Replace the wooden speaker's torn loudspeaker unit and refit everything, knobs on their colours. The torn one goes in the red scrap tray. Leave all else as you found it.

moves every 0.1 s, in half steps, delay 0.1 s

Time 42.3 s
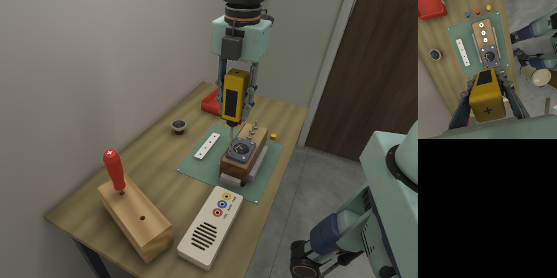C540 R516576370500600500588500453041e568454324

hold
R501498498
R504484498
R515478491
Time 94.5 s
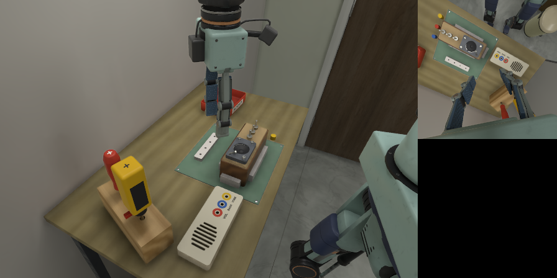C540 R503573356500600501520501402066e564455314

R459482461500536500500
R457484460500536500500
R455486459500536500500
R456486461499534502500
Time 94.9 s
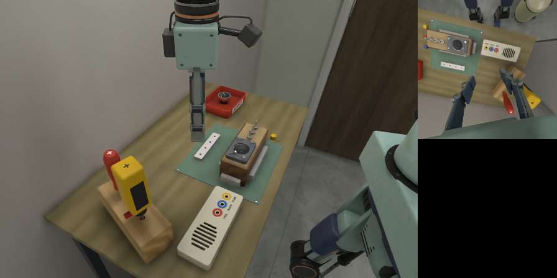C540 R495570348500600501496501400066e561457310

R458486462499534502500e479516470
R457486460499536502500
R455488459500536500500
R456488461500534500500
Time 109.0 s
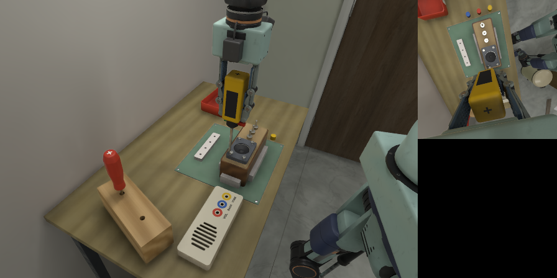C540 R516577371499600501589501454041e566454322

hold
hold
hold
R502510497498494499500
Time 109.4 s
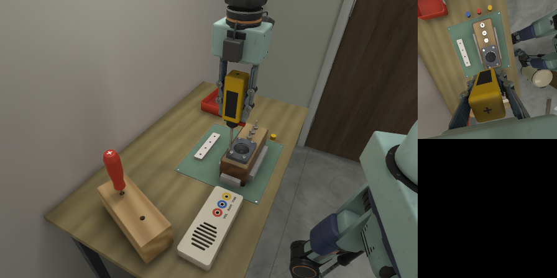C540 R516577371499600501589501454041e566454322

R502504497498486499500
R501500498499486497500
R501496498499490497500
R500490500500494500500
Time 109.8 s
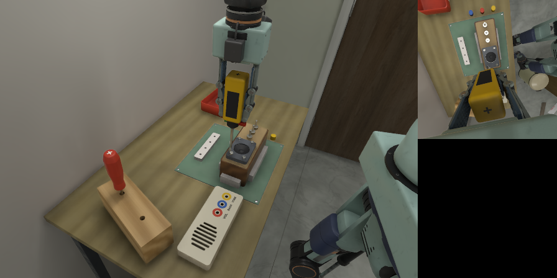C540 R516577370500600500592500461041e567454322

R502486501
R500488500
hold
hold
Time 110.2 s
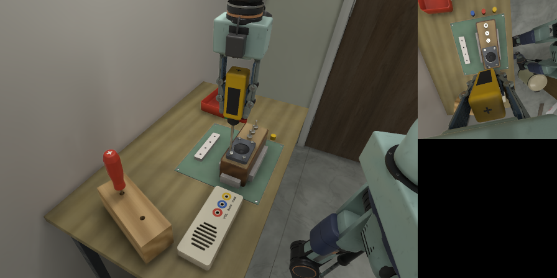C540 R516575370500600500593500463041e569453322

hold
R502488501
R501478498
R504478491500504500500
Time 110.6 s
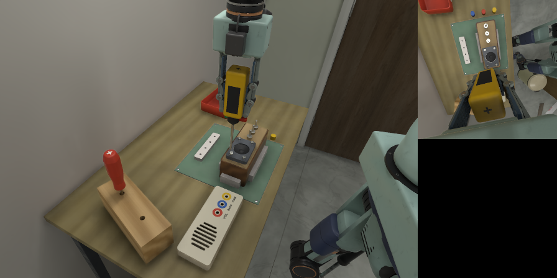C540 R516573370500600500593500463041e570453323

R507488486500510500500
R510496481498514499500
R508502481498514499500
R504510486500508500500
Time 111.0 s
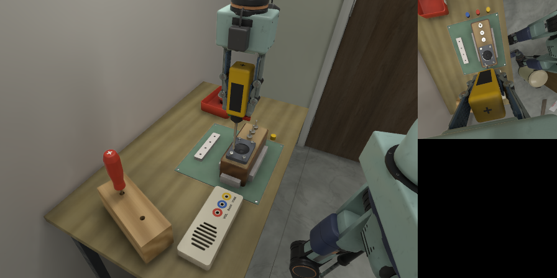C540 R518571367500600500590500455041e574452322

R502518494
R500520500
R502518501
R500510500
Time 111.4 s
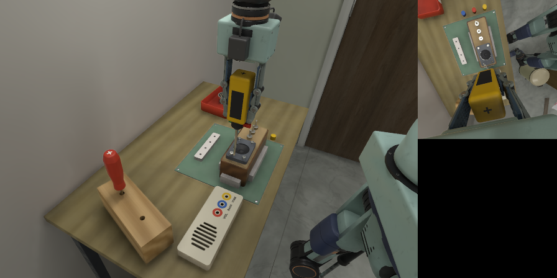C540 R518575366500600500588500453041e573452322

R500502500
hold
hold
R498498503
R497498505
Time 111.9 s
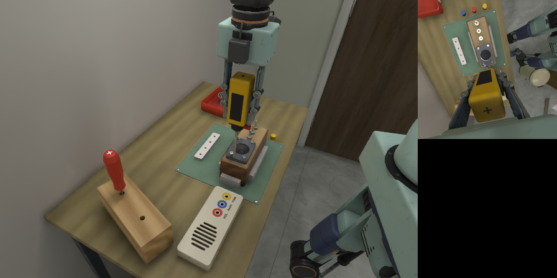C540 R518576366500600500589500454041e572452322

R497498508
R498498506
R497500505
R498500503
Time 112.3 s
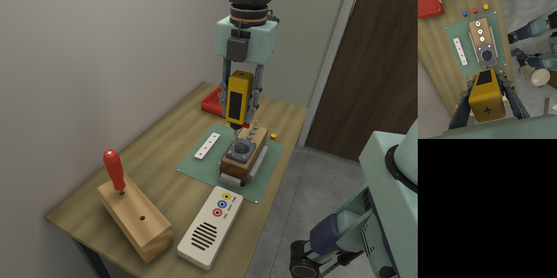C540 R518576367500600500589500454041e571453322

hold
hold
hold
R500492500
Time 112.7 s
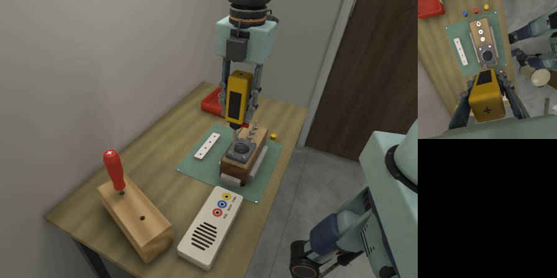C540 R517576368500600500589500454041e570453322

R499486502
R498484506
R496488509
R494494513
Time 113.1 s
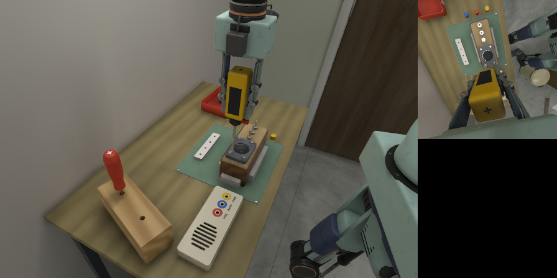C540 R517573369500600500589500454041e572453322

R495502511
R497508508
R499510504
R500514500
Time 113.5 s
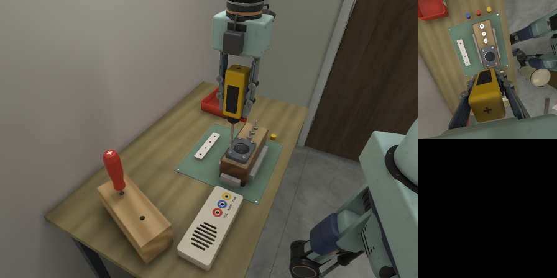C540 R516574371500600500589500454041e569453323

R501516498
R501512498
hold
hold
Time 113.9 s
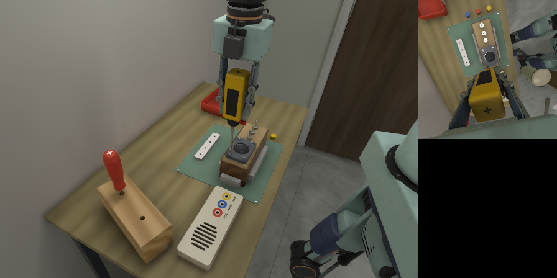C540 R516576370500600500589500454041e568454323

R500510500
R500512500
hold
hold
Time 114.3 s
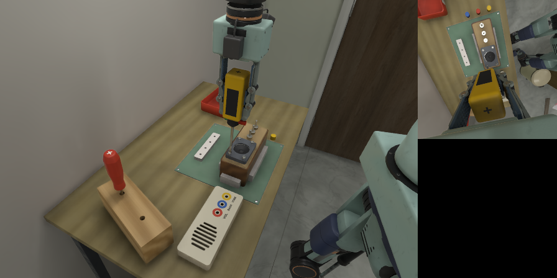C540 R516576370500600500589500454041e567454323

R500512500
hold
R500512500
hold
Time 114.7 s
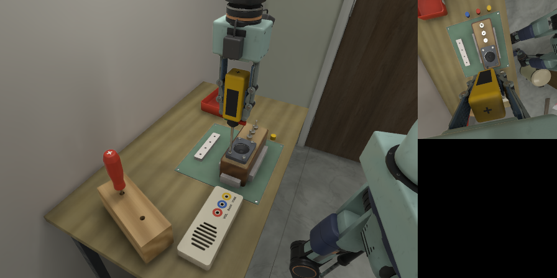C540 R516576370500600500589500454041e567454323

hold
R500512500
hold
R500512500
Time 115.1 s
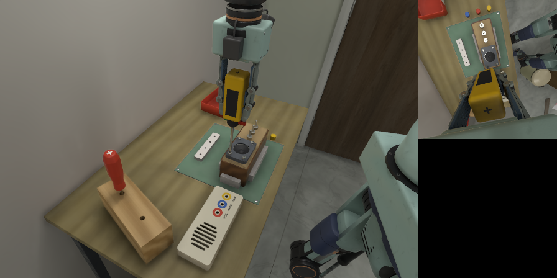C540 R516576370500600500589500454041e567454323

hold
R500512500
hold
R500512500
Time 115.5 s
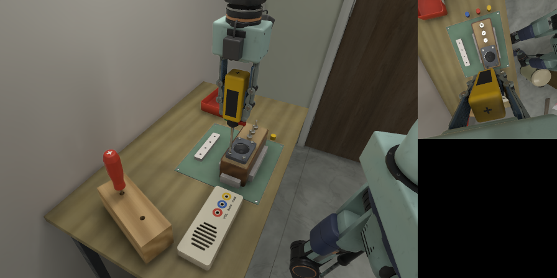C540 R516576370500600500589500454041e567454323

hold
R500512500
hold
hold
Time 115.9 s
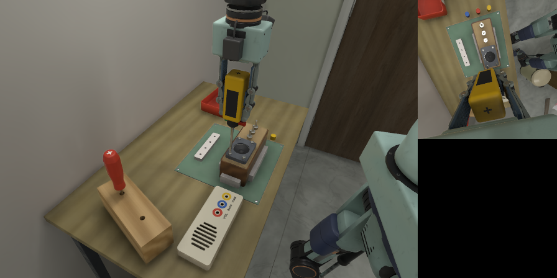C540 R516577370500600500589500454041e567454323

hold
hold
hold
hold
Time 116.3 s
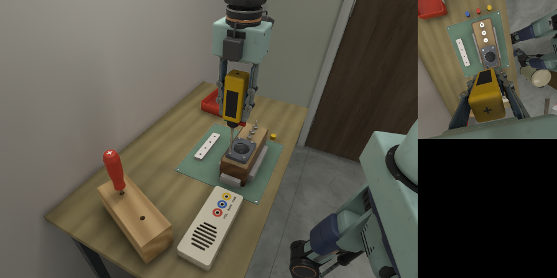C540 R516577370500600500589500454041e567454323

hold
hold
hold
hold
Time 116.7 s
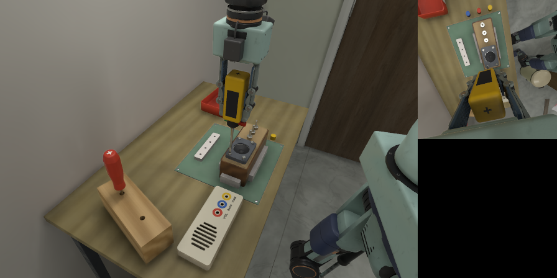C540 R516577370499600500589501455041e567454323

hold
hold
hold
R502506501501498498500
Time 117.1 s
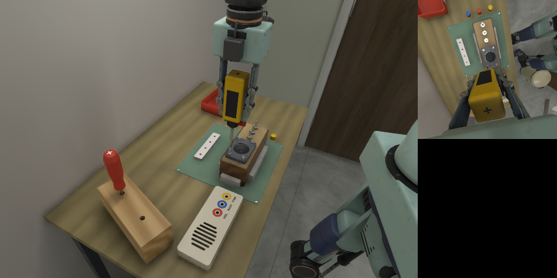C540 R516577370499600500589500455041e567454323

R502502501500490500500
R502500501500488500500
R500498500501488498500
R500490500
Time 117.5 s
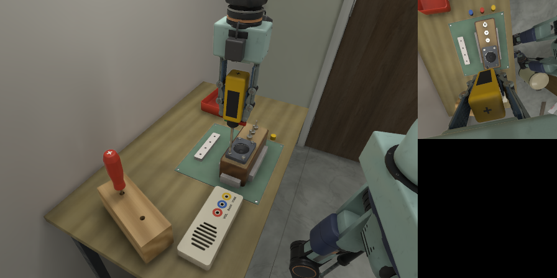C540 R516577371499600500592501461041e568454323

R500484500
hold
R500496500
hold
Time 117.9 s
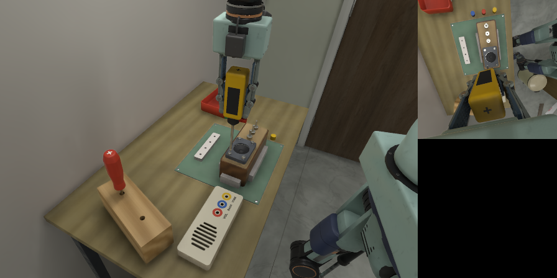C540 R516575371500600500593500463041e569453323

hold
R517492492500512500500
R533486483500522500500
R536488478
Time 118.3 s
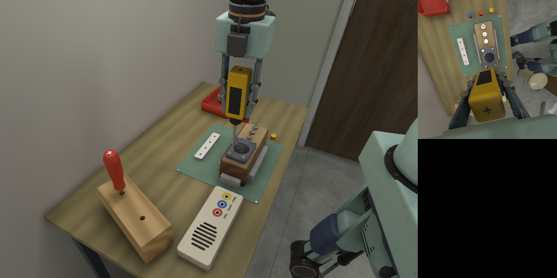C540 R518574370500600500590500457041e571453323

R532498480
R520506487498502499500
R509510497
R503516499
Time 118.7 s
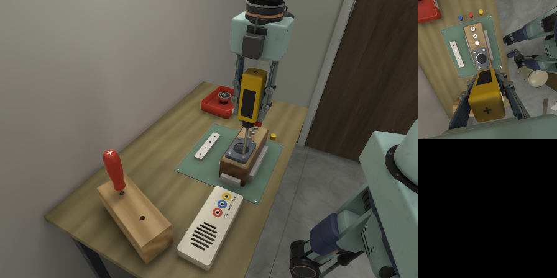C540 R524574366500600500588500453041e580451324

R500518500
R500512500
hold
hold
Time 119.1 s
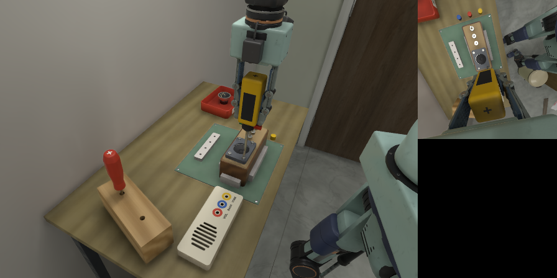C540 R524576366500600500588500453041e577451324

R500510500
R500512500
hold
hold
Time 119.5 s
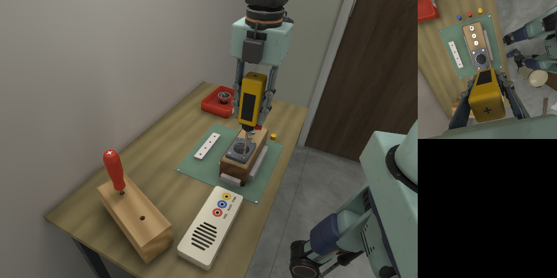C540 R524576366500600499588500453041e577451324

hold
R498512499
hold
R500512500
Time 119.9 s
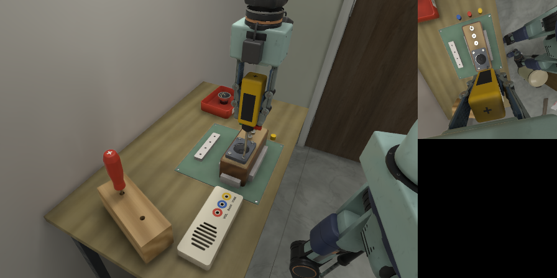C540 R524576366500600499588500453041e577451324

hold
hold
R500512500
hold
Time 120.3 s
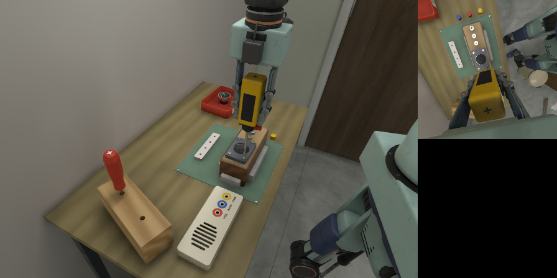C540 R524576366500600499588500453041e577451324

hold
R500512500
hold
Re488502492
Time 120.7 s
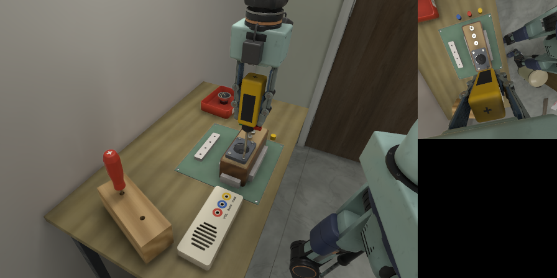C540 R524577366500600499588500453041e577451323

R500512500
R499512497
hold
hold
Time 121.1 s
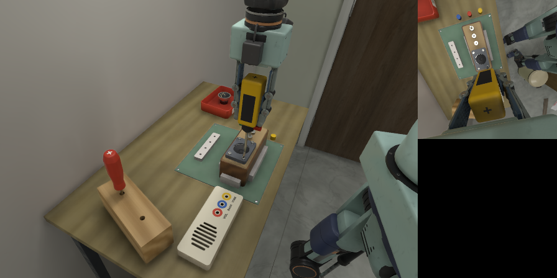C540 R524577366500600500588500453041e576451323

R500510500
hold
hold
hold
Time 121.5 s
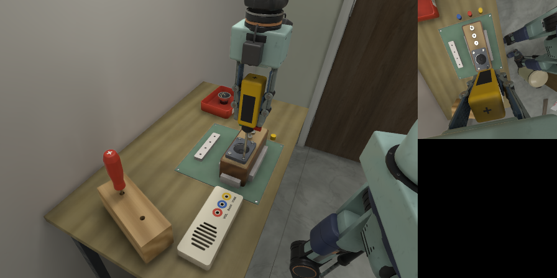C540 R524577366500600500589500454041e576451323

hold
hold
hold
hold
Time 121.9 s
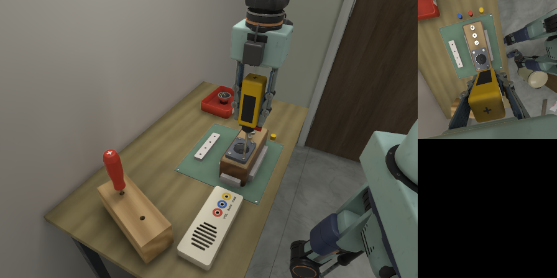C540 R524577366499600500589500455041e576451323

R498506499501498498500
R500502500501490498500
R500500500500486500500
R500496500500488500500
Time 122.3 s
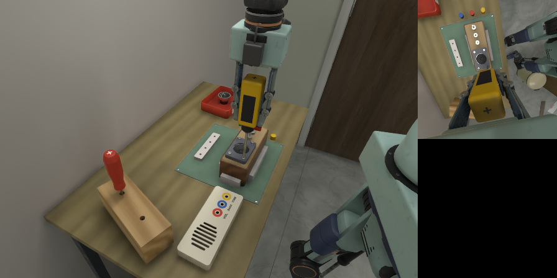C540 R524577366500600500591500459041e576451323

R500490500
R500486500
R500490500
R500494500
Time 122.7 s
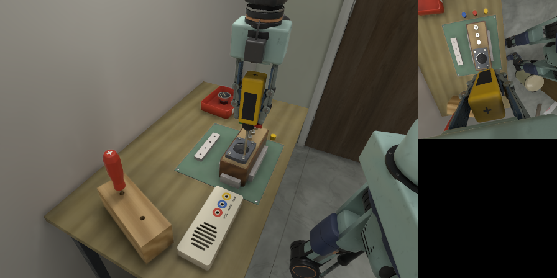C540 R524575366500600500593500463041e578451323

hold
hold
R516492527500510500500
R530486556500520500500
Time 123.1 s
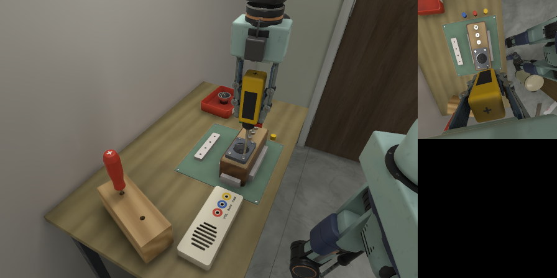C540 R525575367500600500592500462041e578451323

R535492566499516502500
R531502559500506500500
R519508537
R508510517
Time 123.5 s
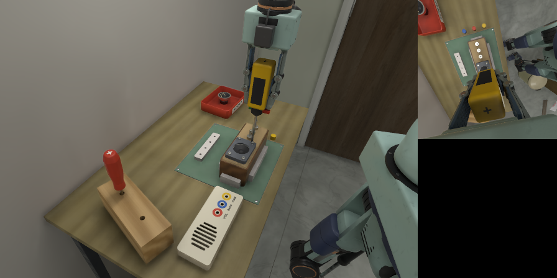C540 R532574380500600499588500453041e577451326

R502514504
R500518500
R500512500
hold
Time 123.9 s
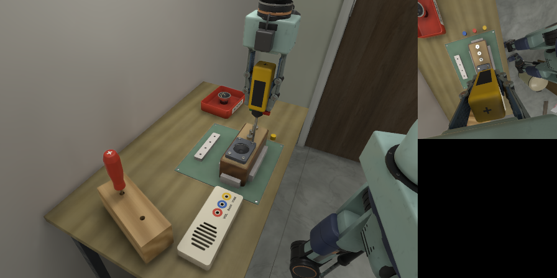C540 R532576381500600500588500453041e573452326

hold
R501510498
R501512498
hold
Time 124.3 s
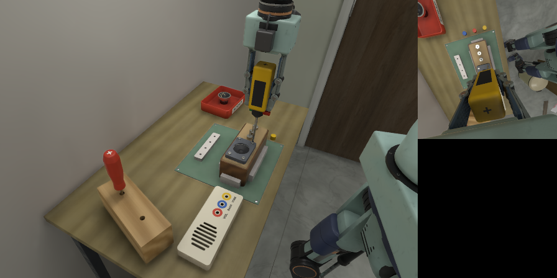C540 R532576381500600500588500453041e573452326

hold
hold
R499512497
hold
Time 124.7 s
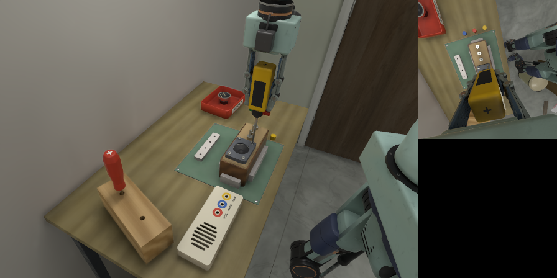C540 R532576381500600500588500453041e573452326

hold
R501512498
R501512498
hold
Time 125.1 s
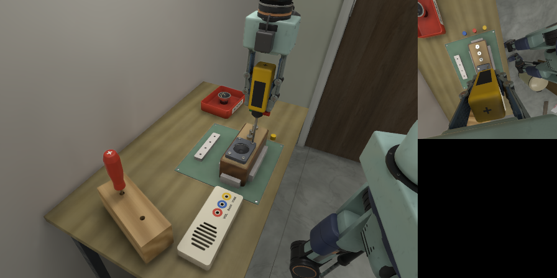C540 R532577381500600500588500453041e573452326

hold
R501512498
hold
R501512498
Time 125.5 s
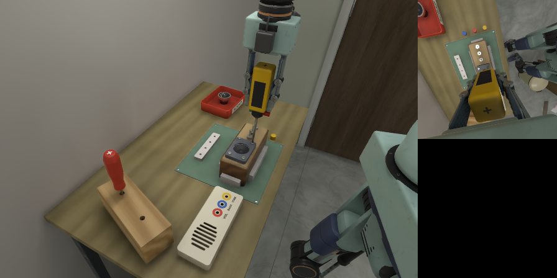C540 R532577381500600500588500453041e573452326

hold
hold
R501512498
hold
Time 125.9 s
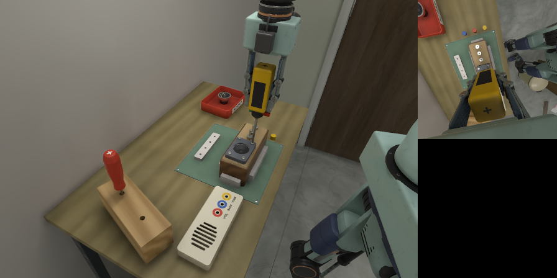C540 R532577381500600500589500453041e573452326

hold
hold
hold
hold
